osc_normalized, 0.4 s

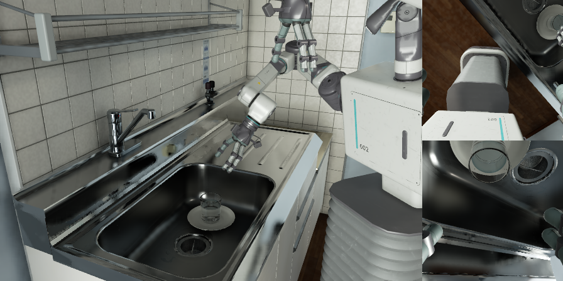R 452 -382 247, 61 -6 -79, 10 100 -1, 104, tips 0 -61 146, 12 60 147, -12 60 147. L 410 -61 637, 0 0 -100, 0 -100 0, 126, tips 0 75 145, 12 -74 147, -12 -74 147. Camera 889 688 759, -32 -88 -35, -94 34 0

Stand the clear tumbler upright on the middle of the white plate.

[-0.048, 0.006, 0.116, 0.000, 0.000, 0.000, -0.65, 0.000, 0.000, 0.000, 0.000, 0.000, 0.000, 0.000, 0.000, 0.000, 0.002, -0.001, -0.001, 0.000, 0.000, 0.000, -1.00, 0.000, 0.000, 0.000, 0.000, 0.000, 0.000, 0.000, 0.000, 0.000]
